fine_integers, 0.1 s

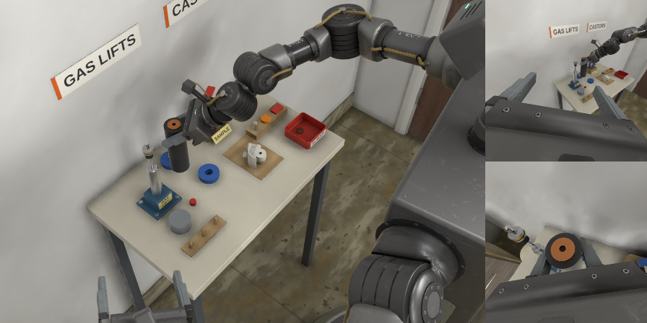R 703 1 185, 71 35 -61, 45 -89 0, 49. L 427 400 368, 75 -64 -20, -67 -70 -26, 110. Camera 64 642 1179, 35 -52 -78, -84 -55 -1
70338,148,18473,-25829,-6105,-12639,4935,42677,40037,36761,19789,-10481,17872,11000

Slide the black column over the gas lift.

70298,248,24554,-25807,-6090,-12649,3932,42626,40051,36768,19789,-10483,17878,11000
